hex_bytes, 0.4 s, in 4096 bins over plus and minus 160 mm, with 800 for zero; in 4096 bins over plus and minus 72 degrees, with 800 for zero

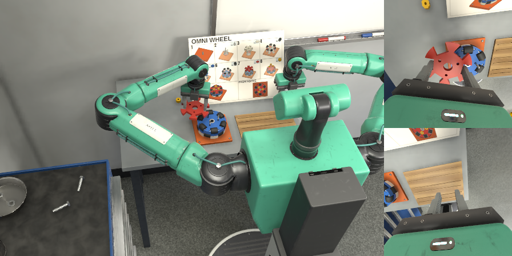R 390 1206 1191, 0 100 1, 99 0 16, 35. L 22 1231 1164, -1 100 0, 99 1 -13, 72. Base. Camera 1362, 1 76 65, 100 -1 0

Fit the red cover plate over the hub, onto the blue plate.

7FE809800800800800AE37AEB348A07FE7F7937776800800800
